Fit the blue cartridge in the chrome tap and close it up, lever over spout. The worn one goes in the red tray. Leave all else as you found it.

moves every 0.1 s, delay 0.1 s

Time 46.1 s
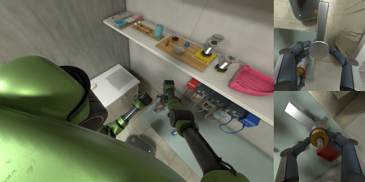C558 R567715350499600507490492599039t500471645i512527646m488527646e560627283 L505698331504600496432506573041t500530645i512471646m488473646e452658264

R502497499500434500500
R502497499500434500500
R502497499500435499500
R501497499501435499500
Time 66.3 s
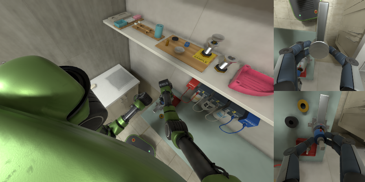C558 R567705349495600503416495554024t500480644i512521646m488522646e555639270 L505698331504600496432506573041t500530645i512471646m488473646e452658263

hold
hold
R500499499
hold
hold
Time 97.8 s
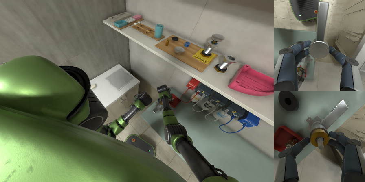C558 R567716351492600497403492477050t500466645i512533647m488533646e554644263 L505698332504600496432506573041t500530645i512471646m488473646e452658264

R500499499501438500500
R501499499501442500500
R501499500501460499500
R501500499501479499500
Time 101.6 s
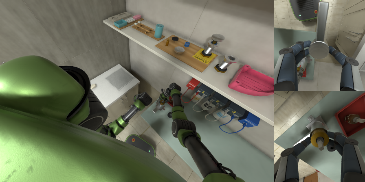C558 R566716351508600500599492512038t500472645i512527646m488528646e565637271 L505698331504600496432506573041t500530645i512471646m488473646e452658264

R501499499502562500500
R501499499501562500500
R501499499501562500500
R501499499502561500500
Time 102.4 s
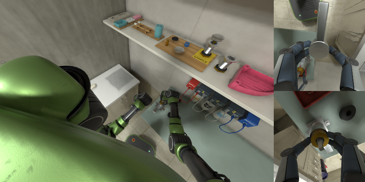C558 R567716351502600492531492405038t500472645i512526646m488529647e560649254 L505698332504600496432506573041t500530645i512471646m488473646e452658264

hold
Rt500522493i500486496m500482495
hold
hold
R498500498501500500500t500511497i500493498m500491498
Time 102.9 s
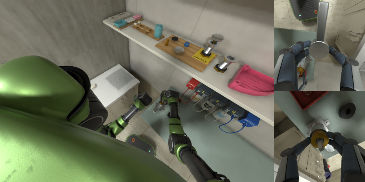C558 R567716351502600493528492404038t500472645i512525646m488529647e559649253 L505698331504600496432506573041t500530645i512471646m488473646e452658264

Rt500500499i500499500m500500501
Rt500498500i500501500m500501500
R498499498500502500500t500498500i500503500m500503500
R498499499500501500500t500497501i500504500m500504500
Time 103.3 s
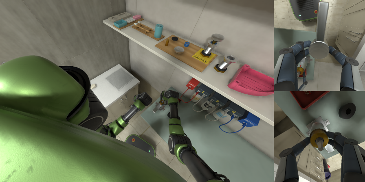C558 R567716351502600493528493404043t500468645i512528647m488530647e559649253 L505698332504600496432506573041t500530645i512471646m488473646e452658264

R499497500500499500500t500493501i500510500m500508500
R500486500501497500500t500483500i500517500m500514500
R501472500501496500500t500487500
R501461498501495500500t500492500i500509500
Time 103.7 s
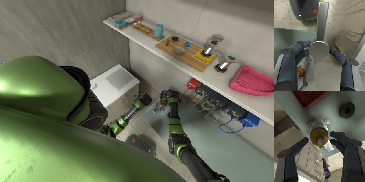C558 R567712351502600493531493405069t500455645i512542647m488542647e560649252 L505698332504600496432506573041t500530645i512471646m488473646e452658264

R503458495500494500500
R511467486500493500500
R521481475500493500500
R530497465500493500500
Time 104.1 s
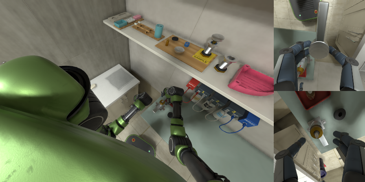C558 R569700349502600494537493407074t500454646i512544647m488545647e560650251 L505698332504600496432506573041t500530645i512471646m488473646e452658264

R535510459500494500500
R534526461500493500500
R529539465500493500500
R524548472500493500500
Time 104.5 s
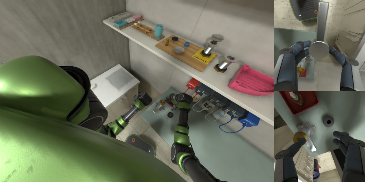C558 R582707334503600494546494411074t500454646i512545647m488545647e562654239 L505698332504600496432506573041t500530645i512471646m488473646e452658264

R520551476501494500500
R516547480501494500500
R513540483501495500500
R508525489
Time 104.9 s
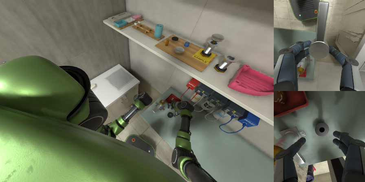C558 R588723327503600495552494415074t500454646i512545647m488545647e563655236 L505698332504600496432506573041t500530645i512471646m488473646e452658264

R504512494500498500500
hold
hold
hold
R500509498t500503500i500498500m500499500
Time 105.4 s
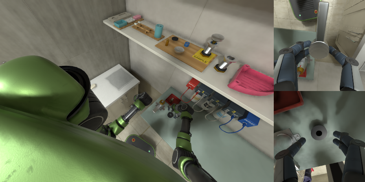C558 R590728325503600495554495416074t500454646i512545647m488545647e564655235 L505698332504600496432506573041t500530645i512471646m488473646e452658264

R501518498t500510499i500493499m500493499
R501523498t500504500i500497500m500497500
R500522498500501500500t500499500i500501500m500499500
R499520498i500503500m500502500
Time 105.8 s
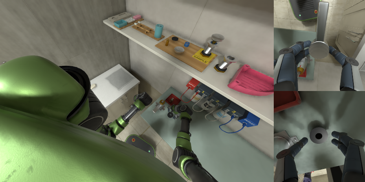C558 R590735325503600495554494416065t500459645i512541647m488541647e564655237 L505698332504600496432506573041t500530645i512471646m488473646e452658264

R499517499i500502500
R500511500
R500506499
hold
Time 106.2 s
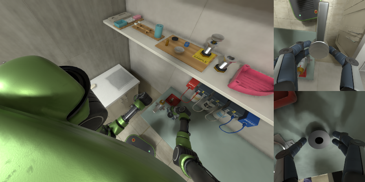C558 R590740325503600495553494416070t500456645i512543647m488543647e565654238 L505698332504600496432506573041t500530645i512471646m488473646e452658264

hold
hold
R499499500t500504500i500496500m500496500
R498499501t500505500i500495500m500495500
Rt500505500i500495500m500495500
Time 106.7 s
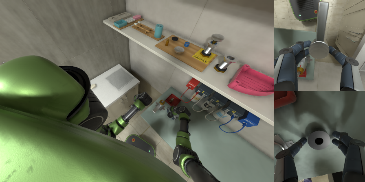C558 R590740325503600495553494416067t500457645i512541647m488541647e565654238 L505698332504600496432506573041t500530645i512471646m488473646e452658264

Rt500505500i500495500m500495500
Rt500505500i500495500m500495500
Rt500505500i500495500m500495500
Rt500505500i500495500m500495500
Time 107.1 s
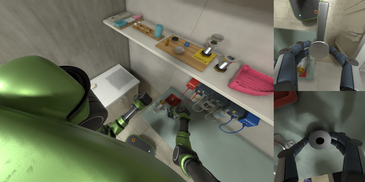C558 R590740325503600495553494416055t500463646i512536647m488536647e565654239 L505698332504600496432506573041t500530645i512471646m488473646e452658264

Rt500505500i500495500m500495500
Rt500507499i500495499m500495499
R500497499t500524493i500482496m500482496
R499485499t500538484i500470491m500470491
R499471500500499500500t500542480i500466488m500466488
R497456502500497500500i500464487m500464487
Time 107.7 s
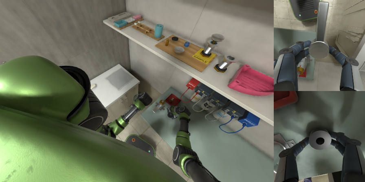C558 R590737325503600495553495416048t500468644i512533646m488533647e564655237 L505698332504600496432506573041t500530645i512471646m488473646e452658264

R495447505500495500500
R492442507500494500500
R489441510500493500500
R484444516500493500500
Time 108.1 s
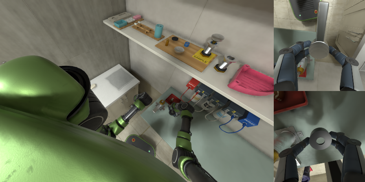C558 R588719328503600496558495419047t500469644i512533646m488533646e563655236 L505698332504600496432506573041t500530645i512471646m488473646e452658264

R479449523500493500500
R472461531499493500500
R466474537499493500500
R462486540500493500500
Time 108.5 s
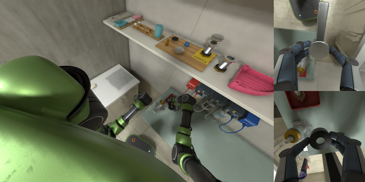C558 R580702337504600496565494425047t500469644i512533646m488533646e563652245 L505698332504600496432506573041t500530645i512471646m488473646e452658264

R463493539500494500500
R472499529
R482502518501498501500
R492504508
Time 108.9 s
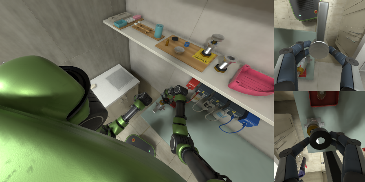C558 R569700349504600495570493429047t500469644i512533646m488533646e562649254 L505698332504600496432506573041t500530645i512471646m488473646e452658264

R496502503
hold
hold
R500499499
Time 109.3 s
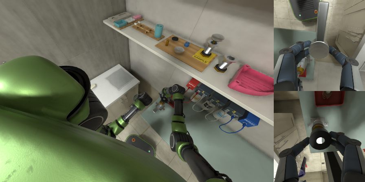C558 R566701351504600496571495429047t500469644i512533646m488533646e562648256 L505698332504600496432506573041t500530645i512471646m488473646e452658264

hold
hold
R500507499
R500515500
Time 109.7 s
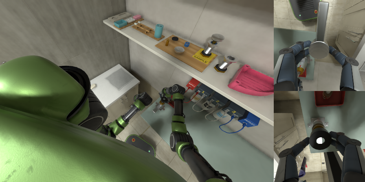C558 R566701351504600496571495429047t500469644i512533646m488533646e562648255 L505698332504600496432506573041t500530645i512471646m488473646e452658264

R500523500
R499527499
R499527498
R500523498
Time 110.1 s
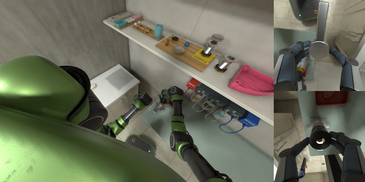C558 R566710352503600496571495429047t500469644i512533646m488533646e562648256 L505698332504600496432506573041t500530645i512471646m488473646e452658264

R500519499
R500516499
R500514499
R500515498t500539483
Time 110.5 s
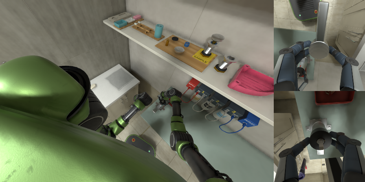C558 R566716352504600496571495429047t500469644i512534646m488533646e562647257 L505698332504600496432506573041t500530645i512471646m488473646e452658264

R501515499t500540481i500465488m500465488
R501516499
hold
hold
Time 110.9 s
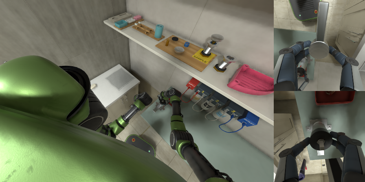C558 R567717354504600497571495429047t500470643i512534646m488534646e563647260 L506698333504600496432506573041t500530645i512471646m488473646e453658266

hold
hold
R502507497
R502500497
R502498498
